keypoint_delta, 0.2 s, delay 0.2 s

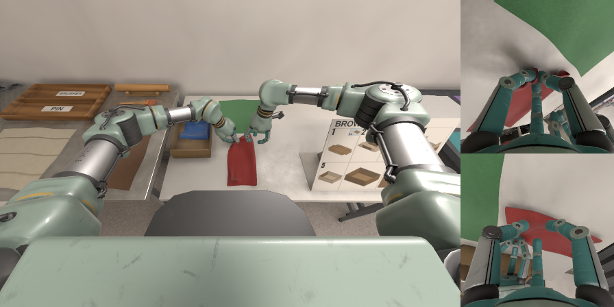R 112 550 436, -10 100 -1, -14 -2 -99, 32, tips 0 -24 146, 21 12 147, -21 12 146. L 21 599 467, 43 89 11, 25 -24 94, 3, tips 0 7 148, 8 -6 148, -9 -7 147. Base. Head 0 57. Camera 1422, 0 84 54, 100 0 0

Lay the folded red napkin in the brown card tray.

R489515539497501501527502492t500500500i500500500m500500500 L500500500501499504499501495t500484491i482511488m516511489 B500500500
